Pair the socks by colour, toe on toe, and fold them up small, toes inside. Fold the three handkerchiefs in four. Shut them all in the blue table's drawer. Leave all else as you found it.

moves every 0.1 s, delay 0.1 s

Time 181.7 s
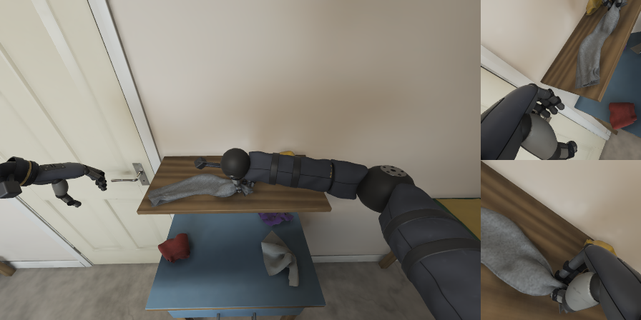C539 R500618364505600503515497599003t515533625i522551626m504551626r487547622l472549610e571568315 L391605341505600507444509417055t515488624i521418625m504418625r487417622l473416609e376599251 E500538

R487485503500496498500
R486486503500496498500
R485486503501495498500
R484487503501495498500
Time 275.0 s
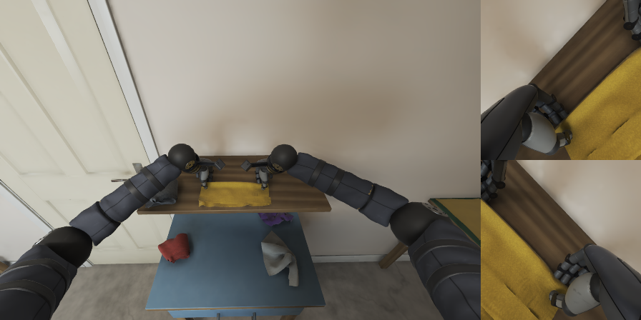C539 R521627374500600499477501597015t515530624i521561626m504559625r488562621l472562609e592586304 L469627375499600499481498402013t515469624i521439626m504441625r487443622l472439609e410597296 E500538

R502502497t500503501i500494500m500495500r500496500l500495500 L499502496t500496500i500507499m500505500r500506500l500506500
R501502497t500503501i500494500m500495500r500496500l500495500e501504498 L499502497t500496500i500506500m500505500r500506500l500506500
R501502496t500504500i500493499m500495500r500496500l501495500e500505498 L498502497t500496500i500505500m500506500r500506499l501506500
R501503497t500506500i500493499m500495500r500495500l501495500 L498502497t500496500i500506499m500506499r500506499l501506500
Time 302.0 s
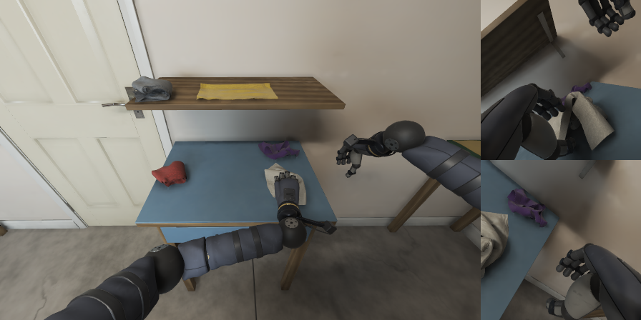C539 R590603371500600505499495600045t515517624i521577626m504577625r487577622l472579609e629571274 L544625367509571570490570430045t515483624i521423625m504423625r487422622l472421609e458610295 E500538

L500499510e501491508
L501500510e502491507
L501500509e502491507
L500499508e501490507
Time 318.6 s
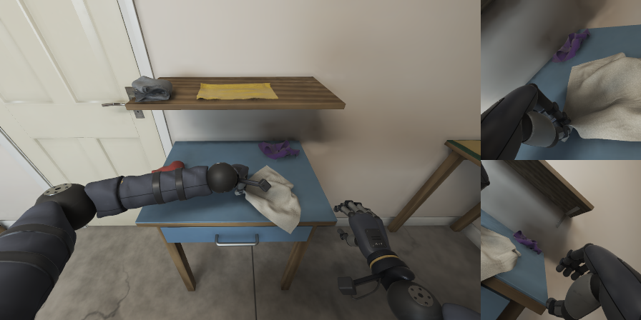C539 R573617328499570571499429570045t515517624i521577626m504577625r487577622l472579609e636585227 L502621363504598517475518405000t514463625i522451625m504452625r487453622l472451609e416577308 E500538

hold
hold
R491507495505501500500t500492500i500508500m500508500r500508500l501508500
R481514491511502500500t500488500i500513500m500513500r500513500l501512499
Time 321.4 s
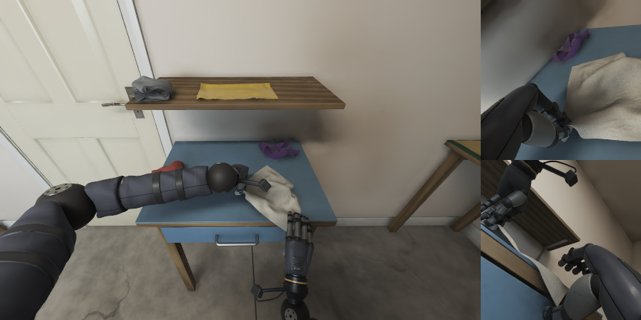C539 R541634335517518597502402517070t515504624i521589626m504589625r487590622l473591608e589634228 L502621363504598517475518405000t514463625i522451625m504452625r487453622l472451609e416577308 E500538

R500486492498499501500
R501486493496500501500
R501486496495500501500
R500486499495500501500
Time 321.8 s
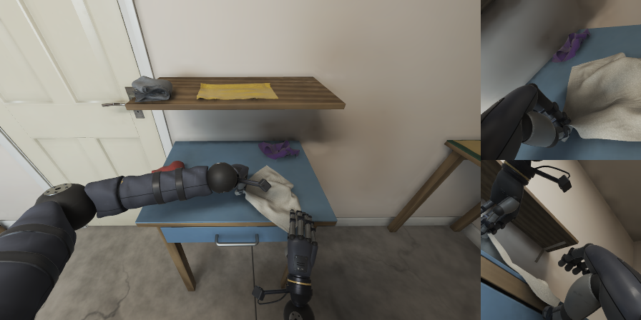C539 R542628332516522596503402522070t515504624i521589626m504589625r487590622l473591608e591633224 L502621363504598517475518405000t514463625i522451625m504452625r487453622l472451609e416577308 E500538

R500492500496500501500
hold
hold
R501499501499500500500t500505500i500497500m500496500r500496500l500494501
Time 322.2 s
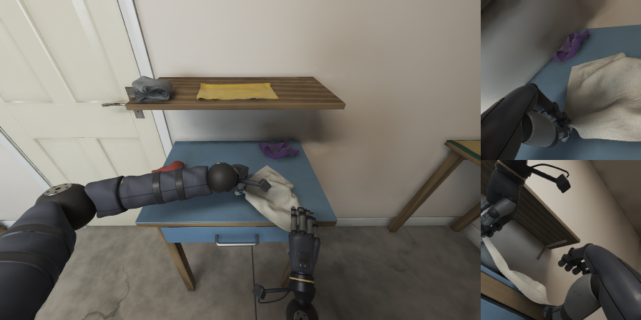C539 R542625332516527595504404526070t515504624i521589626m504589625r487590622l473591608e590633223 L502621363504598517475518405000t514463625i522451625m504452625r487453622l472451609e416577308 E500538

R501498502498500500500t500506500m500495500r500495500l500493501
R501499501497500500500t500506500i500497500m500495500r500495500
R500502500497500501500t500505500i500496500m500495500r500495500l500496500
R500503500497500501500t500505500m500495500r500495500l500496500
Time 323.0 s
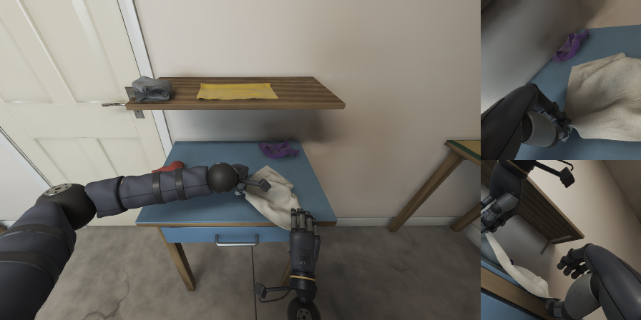C539 R542627333515535592505406535049t515515624i521581626m504578625r487578622l473579609e589633221 L502621363504598517475518405000t514463625i522451625m504452625r487453622l472451609e416577308 E500538

R500503500497500500500t500504500i500495500m500495500r500495500l500496500
R500503500497500500500i500494500m500495500r500495500l500496500
R500502500497500501500t500504500i500494500m500495500r500495500l500496500
R500502500497500501500t500504500i500494500m500495500r500495500l500496500
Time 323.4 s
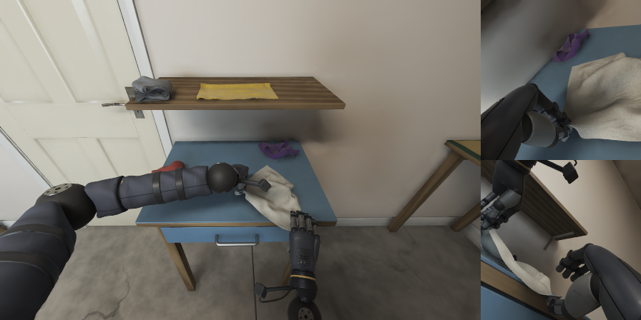C539 R542628333515540591506408539037t515520624i521573626m504571625r487571622l473573609e589633220 L502621363504598517475518405000t514463625i522451625m504452625r487453622l472451609e416577308 E500538

R500502499496500500500t500504500i500494500m500495500r500495500l500496500
R500502499496500500500t500504500i500494500m500495500r500495500l500495500
R500503499497500501500t500504500i500493500m500495500r500495500l500495500
R500503499497500501500t500504500i500493500m500495500r500495500l500495500
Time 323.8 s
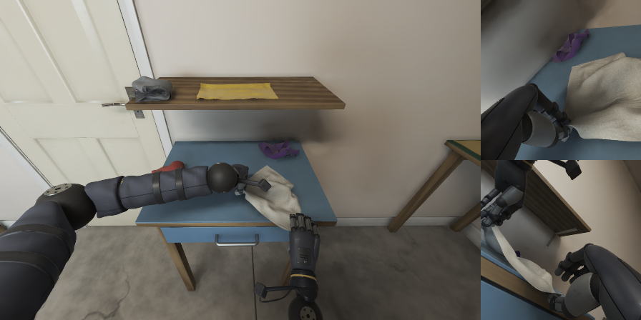C539 R542629332515545588507411544025t515525624i521566626m504564625r487565622l473567609e588633219 L502621363504598517475518405000t514463625i522451625m504452625r487453622l472451609e416577308 E500538

R500502500497500501500t500504500i500493500m500495500r500495500l500495500
R500502500497500501500t500504500i500493500m500495500r500495500l500494500
R500502499497500500500t499504500i500493500m500495500r500495500l500494500
R499502499497500500500t499505500i500493499m500495500r500495500l500494500
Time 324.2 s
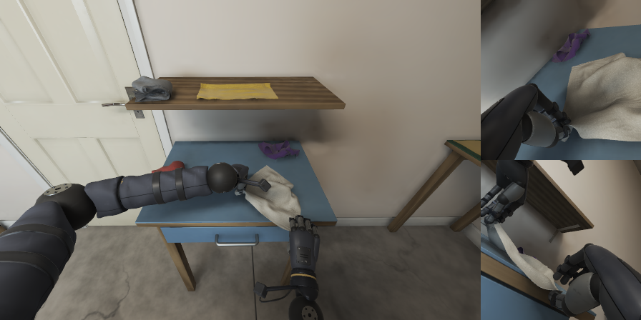C539 R542631332514549586508413548013t515529624i521557626m504558626r487559622l472560610e588633218 L502621363504598517475518405000t514463625i522451625m504452625r487453622l472451609e416577308 E500538

R499502499497500500500t500505500i500493499m500494500r500494500l500494500
R500502499497500501500t500505500i500494499m500494500r500494500l500494500
R500502499497500501500t500505500i500495499m500494499r500494500l500494500
R500502498t500505500i500496499m500494499r500494500l500494500
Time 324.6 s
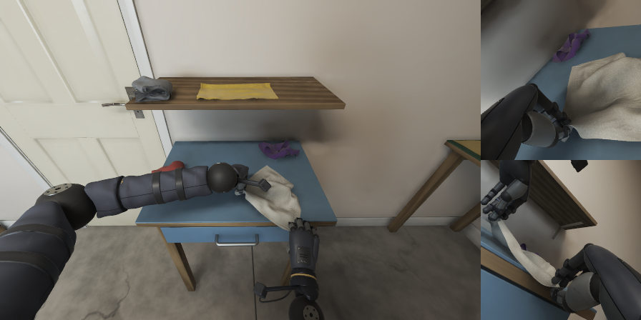C539 R542632332514552584509415552001t515534624i521550625m504552626r487553622l472554610e587633218 L502621363504598517475518405000t514463625i522451625m504452625r487453622l472451609e416577308 E500538

R500502498t500505500m500495500
R500502499t500507500
Rt500508499
Rt501506499i499499500m500498499
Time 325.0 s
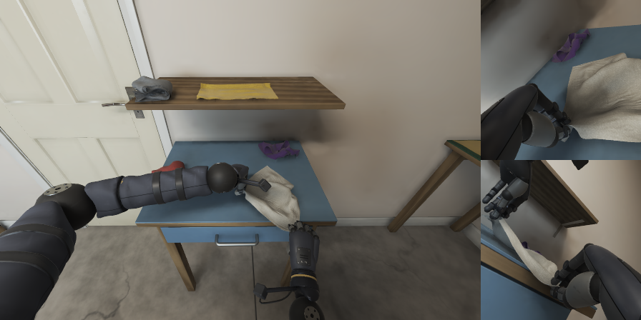C539 R542632331514553584509415553000t514537626i522550625m504548627r487548622l472549610e587633217 L502621363504598517475518405000t514463625i522451625m504452625r487453622l472451609e416577308 E500538

Rt501510497i499496499m500497498r500499500
Rt502514495i499493497m500495497
Rt502516494i499491496
hold
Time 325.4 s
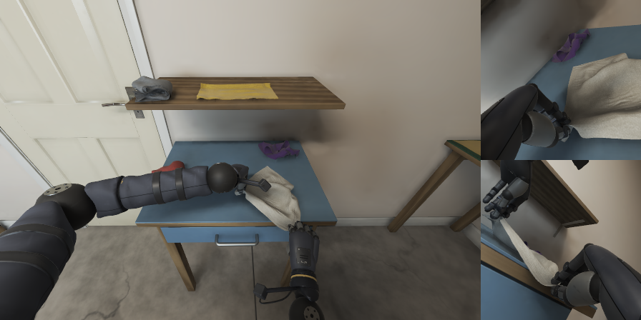C539 R542632331514553584509415553000t515537625i522548625m503548626r487547622l472549610e587633217 L502621363504598517475518405000t514463625i522451625m504452625r487453622l472451609e416577308 E500538

Rt502517495
hold
R499498500499500500500 L498499499
R496489503495497501500 L491493496
R493479506491494503500 L483486493502499500500
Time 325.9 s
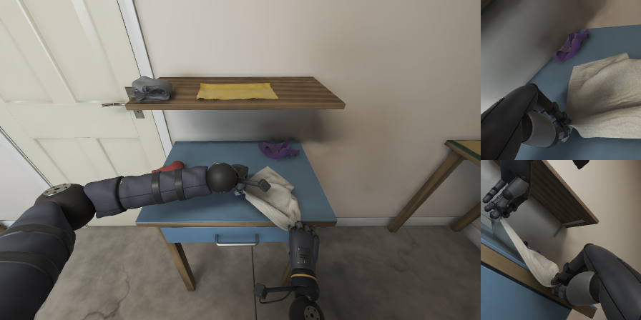C539 R541631332512556582508417555000t514538625i521548625m503548626r487547622l472549610e587633218 L501620362504598517475518405000t514463625i522451625m504452625r487453622l472451609e414576307 E500538

R491474507490492504500 L480482491503499499500
R490473507489492505500 L480482491e478489492
R490474507489492505500 L480483491502500500500
R489475507489492504500 L480484491502499500500
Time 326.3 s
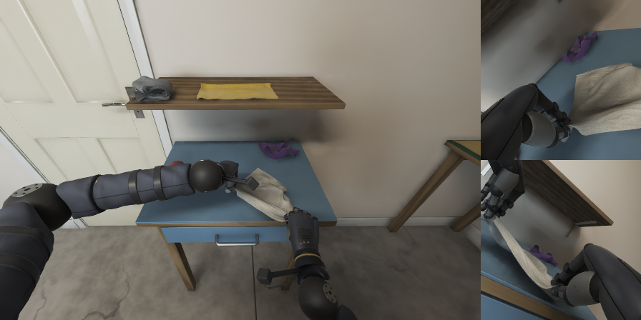C539 R536618335497570571506429570000t514538625i521547625m503548626r487547622l472549610e590634229 L491611358505598522477522405000t514463625i522451625m504452625r487453622l472451609e405572303 E500538

R489475506488492504500 L480483491502499499500
R489474506489492504500 L480483491
R489475504491493503500 L482481491501500499500
R490476502493495503500 L484480491
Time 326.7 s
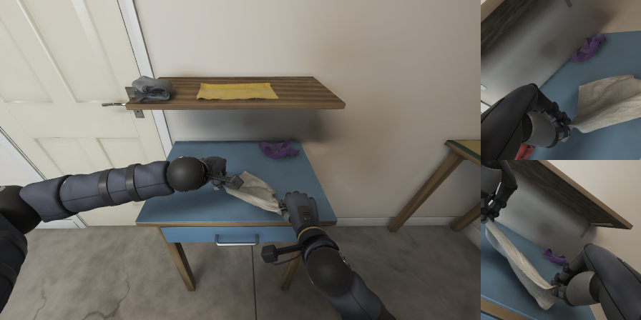C539 R531609336487579560501439579000t514538625i521547625m503548626r487547622l472549610e590633247 L484605354506597523478524406000t514463625i522451625m504452625r487453622l472451609e397569299 E500538

R490476502494497502500 L485479490501499499500
R489476502494497501500 L486479490e487487491
R489475502495497502500 L486479491500500499500e486485490
R489475502495497502500 L486479491500500499500
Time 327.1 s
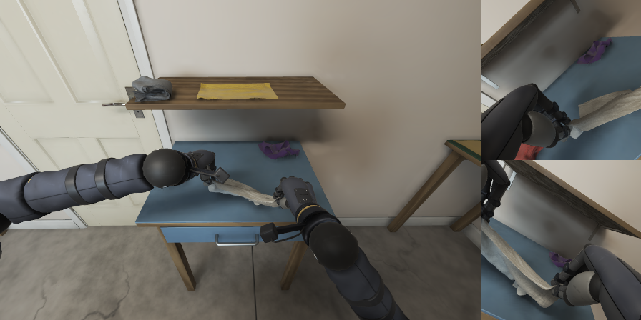C539 R526597337482584552498447585000t514538625i521547625m503548626r487547622l472549610e583631263 L477594350508597525479526406000t514463625i522451625m504452625r487453622l472451609e390564294 E500538

R489476501494497501500 L486479490500499499500
R490476501494497501500 L485479490500499499500
R490476502495497502500e484483534 L485479491500500499500
R489475502495497502500e491478535 L486479491501500499500
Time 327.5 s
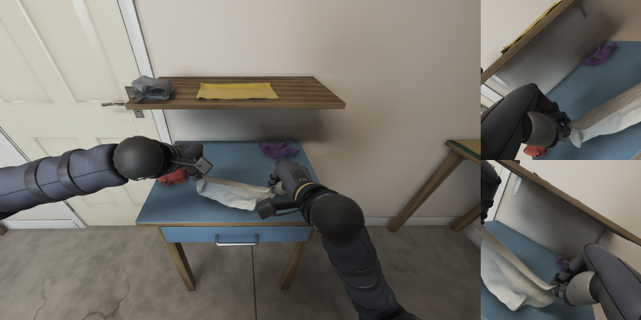C539 R521587337477587544495454589000t513538625i521547625m503548626r487547622l472549610e575625278 L470585345509596525480527406000t514463625i522451625m504452625r487453622l472451609e385560289 E500538

R489475502494496502500e496473536 L486479490501500498500
R490476501495496501500e498471534 L486480489
R489479497496498501500e499473529 L486481487500499499500
R488482493496499501500e498474525 L487484485501498498500
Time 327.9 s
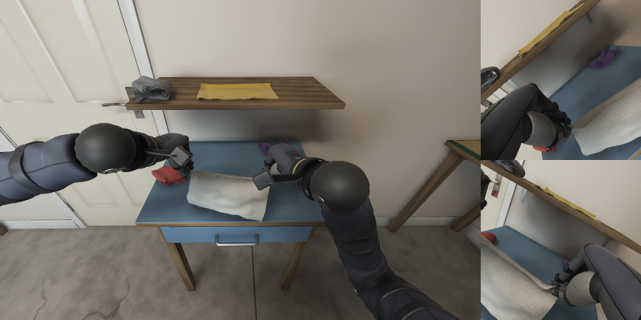C539 R517578337474589537492460591000t513538625i521547625m503548626r487547622l472549610e574613293 L465578341511596526481528406000t514463625i522451625m504452625r487453622l472451609e379556282 E500538

R488483491496499501500e497475523 L487485483
R488482490497498501500e498474521 L486485482501499499500
R488482491497498502500e502470520 L486484482501499498500
R489484492497499502500e509466519 L488485484501499498500
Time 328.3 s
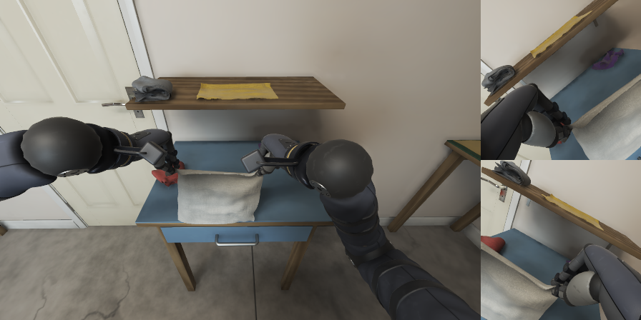C539 R511571333472590532491464593000t513538625i521547625m503548626r487547622l472549610e573601302 L459571333513595528484530406000t514463625i522451625m504452625r487453622l472451609e374554274 E500538

R494490495e509475512 L493491490
R499496498499500500500
R500500500
hold
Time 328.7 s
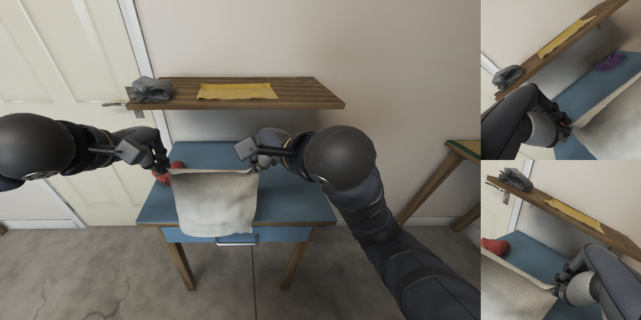C539 R509568331471591530491466594000t513538625i521547625m503548626r487547622l472549610e575595305 L457568331513595529484531406000t514463625i522451625m504452625r487453622l472451609e372553271 E500538

hold
hold
hold
hold
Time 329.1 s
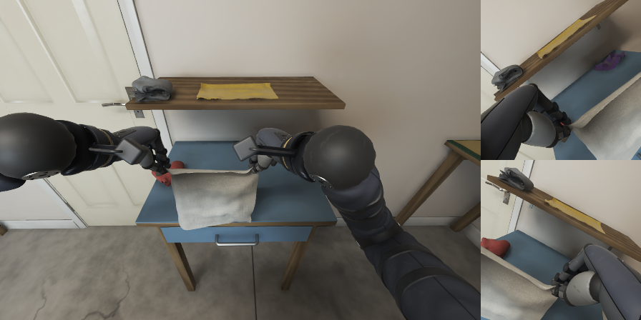C539 R509568331471591530491466594000t513538625i521547625m503548626r487547622l472549610e575595305 L457569331513595529484531406000t514463625i522451625m504452625r487453622l472451609e372553271 E500538

hold
hold
hold
hold
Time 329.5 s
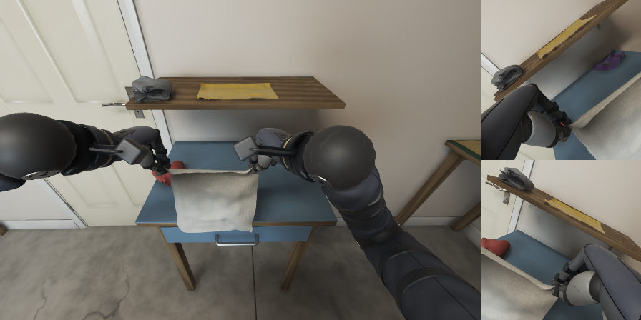C539 R509568331471591530491466594000t513538625i521547625m503548626r487547622l472549610e575595305 L457569331513595529484531406000t514463625i522451625m504452625r487453622l472451609e372553271 E500538

hold
hold
hold
hold
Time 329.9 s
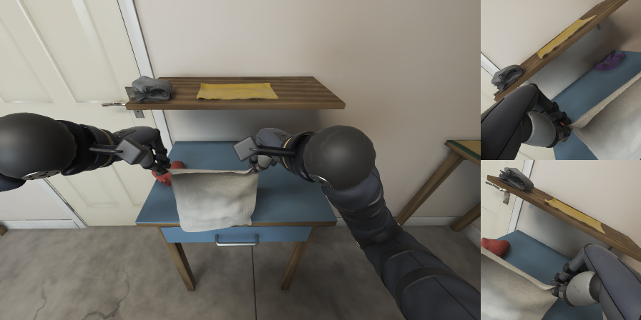C539 R509568331471591530491466594000t513538625i521547625m503548626r487547622l472549610e575595305 L458569331513595529484531406000t514463625i522451625m504452625r487453622l472451609e372553271 E500538

hold
hold
hold
hold
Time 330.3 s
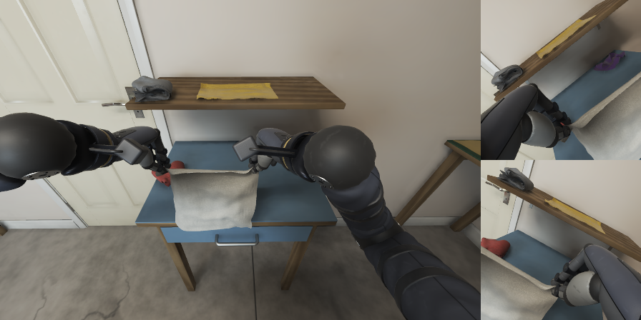C539 R509568331471591530491466594000t513538625i521547625m503548626r487547622l472549610e575595305 L457569331513595529484531406000t514463625i522451625m504452625r487453622l472451609e372553271 E500538

hold
hold
hold
hold
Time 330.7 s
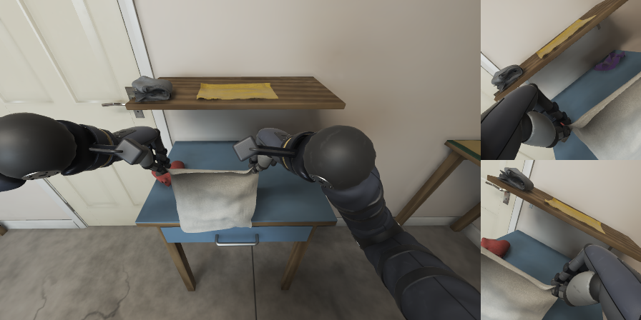C539 R509568331471591530491466594000t513538625i521547625m503548626r487547622l472549610e575595305 L457569331513595529484531406000t514463625i522451625m504452625r487453622l472451609e372553271 E500538

hold
hold
hold
hold
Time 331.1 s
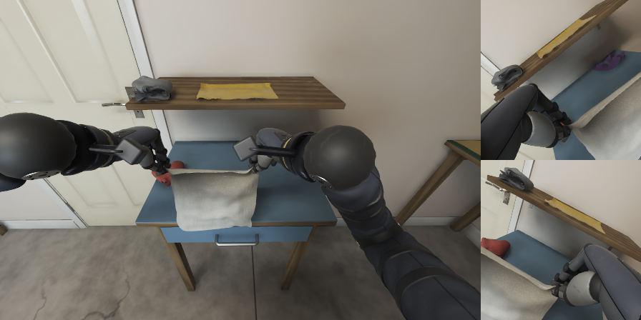C539 R509568331471591530491466594000t513538625i521547625m503548626r487547622l472549610e575595305 L457569331513595529484531406000t514463625i522451625m504452625r487453622l472451609e372553271 E500538

hold
hold
hold
hold
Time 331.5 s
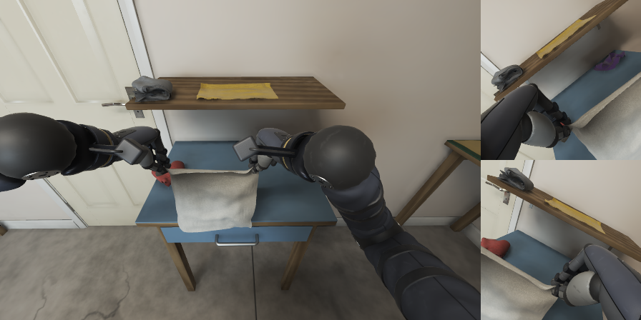C539 R509568331471591530491466594000t513538625i521547625m503548626r487547622l472549610e575595305 L457569331513595529484531406000t514463625i522451625m504452625r487453622l472451609e372553271 E500538

hold
hold
hold
R500507494496500500500e510493501 L500507494496499502500
R500514488492500499500e518488502 L500514488491498503500
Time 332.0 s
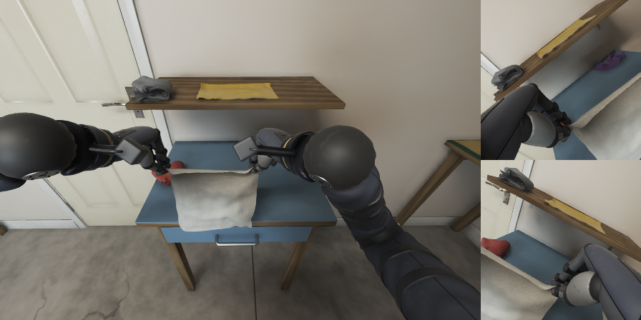C539 R509570330471592528491468594000t513538625i521547625m503548626r487547622l472549610e577594306 L457570330512596527485528405000t514463625i522451625m504452625r487453622l472451609e373553272 E500538

R502516486491500499500e518488500 L501516486489497504500
R501516487492500499500e516491499 L501516487489497504500
R500518492494500500500e517494496 L501518492
R500519498e519497494 L500519498498500501500
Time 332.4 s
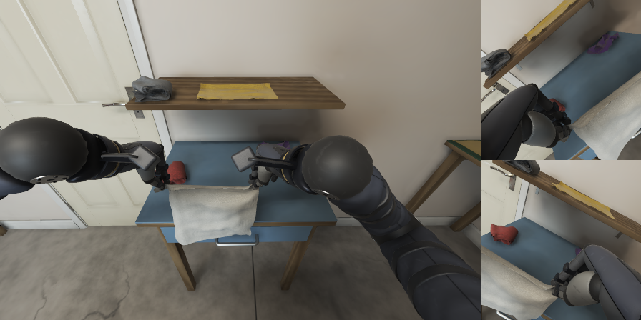C539 R509577325472594518491479597000t513538625i521547625m503548626r487547622l472549610e584590305 L458578324507599514487514402000t514463625i522451625m504452625r487453622l472451609e374553275 E500538

R500519501e520497493 L499519501
R500518502e519496493 L500519502
R500518502e518495493 L500519502
R501518503e517496493 L500518503
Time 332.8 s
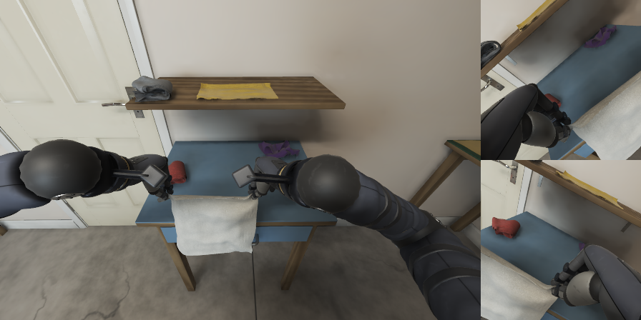C539 R509586325472595517491480597000t513538625i521547625m503548626r487547622l472549610e593589302 L457586325507599513487514402000t514463625i522451625m504452625r487453622l472451609e373557274 E500538

R501516510501500500500e513500493 L500516509501500499500
R500513518502500500500e509504493 L500513517503501499500
R500512522503500500500 L499512522503501499500
R500512522 L499511523503501498500
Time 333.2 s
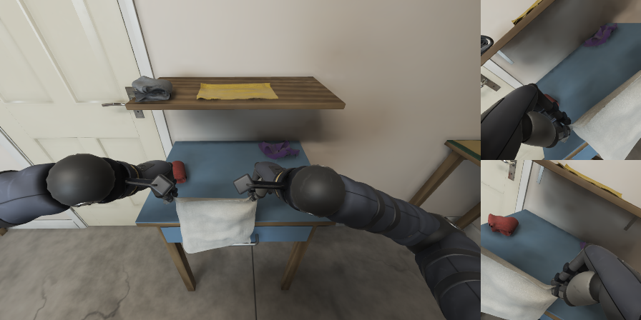C539 R509593333472594520490477597000t513538625i521547625m503548626r487547622l472549610e597590299 L457593333509598516486517402000t514463625i522451625m504452625r487453622l472451609e374560274 E500538

R501512521502500500500 L499511521503502498500
R500511521503500500500e501511494 L500511521504502498500
R500511522503500501500e500511494 L500511521504501498500
R500511522502500501500 L500511522504501498500
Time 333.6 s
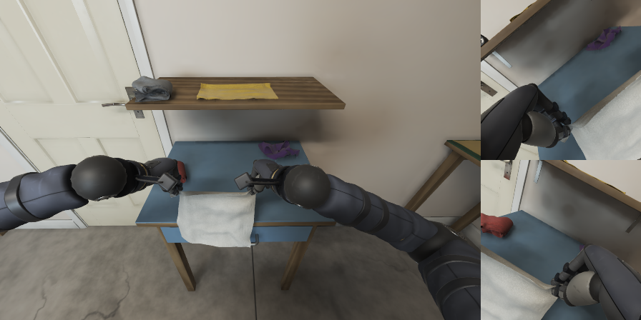C539 R509597342472593523490474596000t513538625i521547625m503548626r487547622l472549610e598593297 L457597341511597520484522404000t514463625i522451625m504452625r487453622l472451609e374564274 E500538

R501511521502500500500 L500511521
R500510520502500500500 L499511520502500500500
R500510520503500500500 L499510520502500500500
R500510520 L500510520502500499500
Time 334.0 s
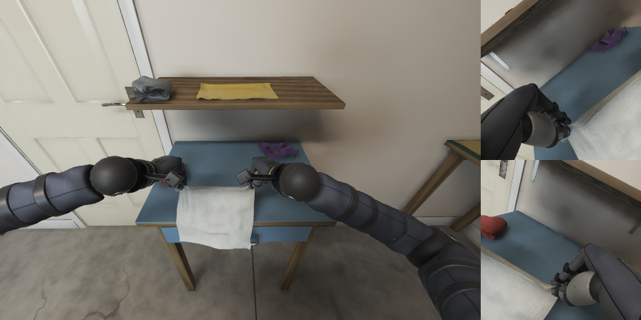C539 R509601351472593525490471595000t513538625i521547625m503548626r487547622l472549610e598595296 L457602351512596523484525405000t514463625i522451625m504452625r487453622l472451609e376567277 E500538

R500510520502500501500 L500509520503500499500
R500510519502500501500 L500510520
R500510519502500500500 L500510520502500500500e506503508
R500510520502500500500 L500510520502500500500e506502508
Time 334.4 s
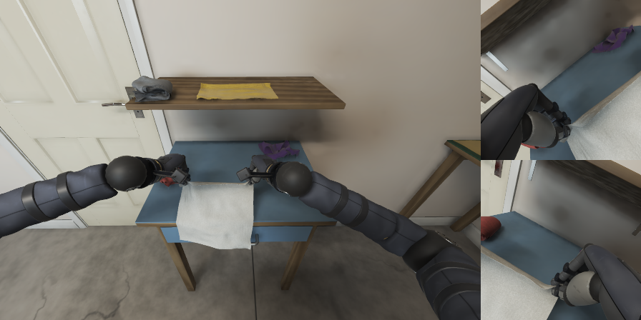C539 R509606360472592528490469594000t513538625i521547625m503548626r487547622l472549610e597597295 L457606360513596526484528405000t514463625i522451625m504452625r487453622l472451609e378569280 E500538

R500510520502500500500 L500510520502500500500
R500510521502500500500 L500510520502500499500
R500509522502500501500 L500509521503500499500
R500508523502500501500 L499508523503499500500
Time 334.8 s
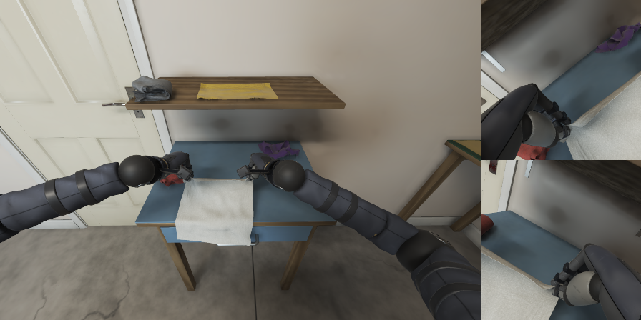C539 R509611371471591530490466594000t513538625i521547625m503548626r487547622l472549610e595598296 L457611370514594530484532406000t514463625i522451625m504452625r487453622l472451609e381572283 E500538

R500507524502501500500e494498505 L500507524503500500500
R500507524502501500500 L500507524504500499500
R500507524502500500500 L500508524504500499500
R500507522502500500500 L499507522503500500500
